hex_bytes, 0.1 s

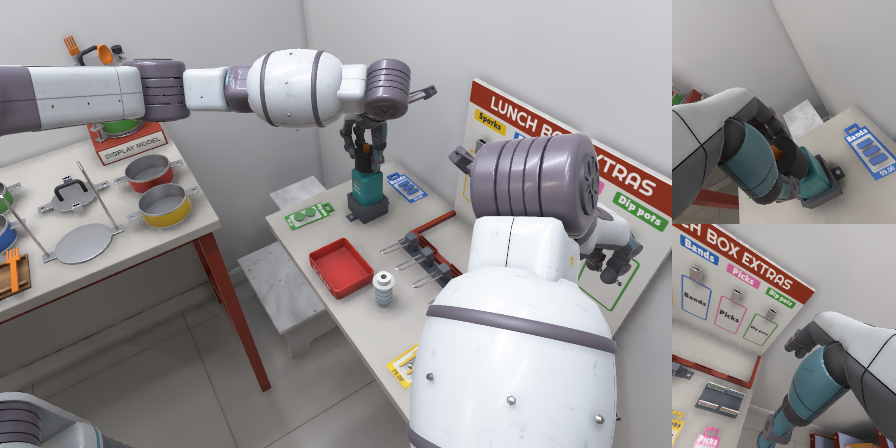R 247 475 357, 0 100 0, 92 0 38, 119, tips 21 -14 152, 30 130 154, 6 130 155. L 25 624 860, 0 100 0, 50 0 -87, 52, tips 21 -20 153, 30 -94 155, 5 -92 154. Base. Camera 1576, -5 70 71, 100 7 0

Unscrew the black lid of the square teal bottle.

8008008008008008000008008008008008008008008008008007F97FD8017FF8608EA80B80C8018007F4801800800800800800800
